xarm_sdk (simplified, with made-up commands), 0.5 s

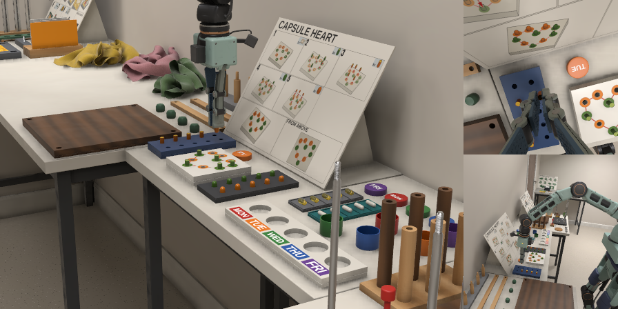R 649 58 73, 1 -1 -100, -8 -100 1, 7. Base. Camera -197 -1340 535, 51 80 -32, 84 -54 0
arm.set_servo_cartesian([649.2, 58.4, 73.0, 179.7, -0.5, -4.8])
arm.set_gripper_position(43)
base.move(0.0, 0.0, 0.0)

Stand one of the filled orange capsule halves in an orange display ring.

arm.set_servo_cartesian([607.2, -28.3, 70.9, 179.7, -0.3, -4.8])
arm.set_gripper_position(2)
base.move(-0.1, 0.0, 0.0)
